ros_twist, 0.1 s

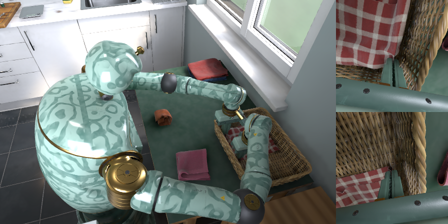R 578 -174 49, -2 10 -99, -99 14 3, 2. L 590 -40 42, -5 -8 -100, -99 14 4, 2. Base. Camera 120 -530 840, 25 64 -72, 92 -38 -2

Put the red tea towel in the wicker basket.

right_twist: {linear: {x: 0.006, y: 0.000, z: 0.001}, angular: {x: -0.01, y: 0.04, z: 0.00}}
right_gripper: {position: 0.000}
left_twist: {linear: {x: 0.000, y: 0.000, z: 0.000}, angular: {x: 0.00, y: 0.00, z: 0.00}}
left_gripper: {position: 0.000}
cmd_vel: {linear: {x: 0.000, y: 0.000}, angular: {z: 0.00}}
